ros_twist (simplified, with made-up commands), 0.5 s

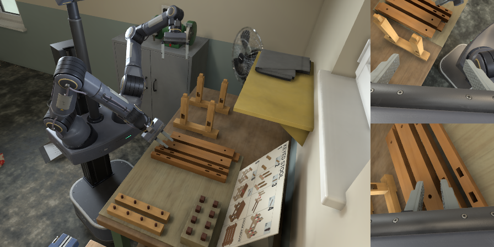R 426 112 106, 54 46 -71, -3 -83 -56, 28. L 193 386 377, 43 -44 -79, -71 -71 0, 110. Base. Camera 1048 -514 928, -50 60 -62, 74 67 5

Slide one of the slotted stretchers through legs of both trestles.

right_twist: {linear: {x: 0.031, y: -0.023, z: -0.038}, angular: {x: -0.57, y: -0.37, z: 0.32}}
right_gripper: {position: 0.028}
left_twist: {linear: {x: 0.000, y: 0.000, z: 0.000}, angular: {x: 0.00, y: 0.00, z: 0.00}}
left_gripper: {position: 0.110}
cmd_vel: {linear: {x: 0.000, y: 0.000}, angular: {z: 0.000}}
